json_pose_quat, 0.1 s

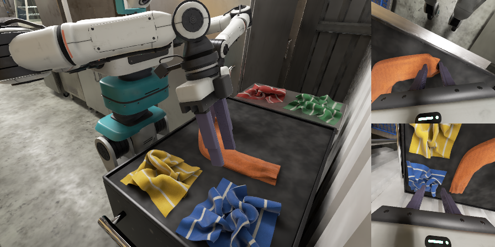R 586 -220 1101, 34 2 -94, -9 100 -1, 52. L 382 78 975, 4 -6 -100, -54 84 -7, 38. Base. Camera 732 -537 1382, -52 67 -53, 79 62 0
{"right": {"position": [0.586, -0.220, 1.101], "rotation": [0.175, -0.046, 0.983, 0.004], "gripper": 0.052}, "left": {"position": [0.382, 0.078, 0.975], "rotation": [0.011, -0.280, 0.959, -0.036], "gripper": 0.038}, "base": [0.000, 0.000, 0.000]}

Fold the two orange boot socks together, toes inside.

{"right": {"position": [0.587, -0.220, 1.101]}, "left": {"position": [0.384, 0.075, 0.974], "rotation": [0.007, -0.280, 0.959, -0.034], "gripper": 0.032}}
